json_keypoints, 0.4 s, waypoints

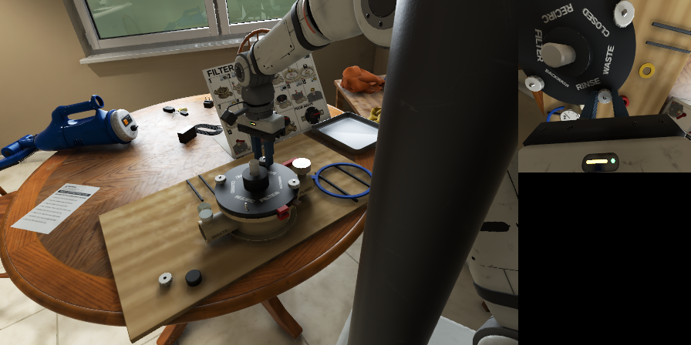R 295 526 127, -1 0 -100, 12 99 0, 25. Base. Camera -214 145 529, 64 51 -57, 56 -82 -10
{"arm": {"points": [296.0, 526.0, 246.5, 291.9, 503.6, 126.5, 297.6, 548.6, 126.5]}, "base": [0.0, 0.0, 0.000]}

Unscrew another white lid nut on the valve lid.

{"arm": {"points": [296.1, 524.9, 247.2, 306.0, 512.9, 127.0, 283.8, 538.1, 127.4]}}
